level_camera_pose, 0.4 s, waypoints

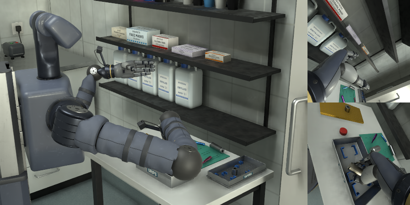R 33 764 1457, -9 98 -20, 20 21 96, 16, tips 15 24 125, 15 68 126, 7 43 74, -10 40 66, -21 39 59. L -53 481 1852, 78 -9 -62, -62 0 -79, 96, tips 15 12 123, 21 -106 124, 4 -106 125, -13 -107 122, -28 -104 102. Camera 1589, -1 33 94, 100 2 0
R508691614491598480520521596016t500500500i500500500m500500500r500500500l500500500 L487620713578491438438500421096t500500500i500500500m500500500r500500500l500500500

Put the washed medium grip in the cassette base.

R508691614490598481520521596000t501516496i502482496m500500497r500500497l501500497
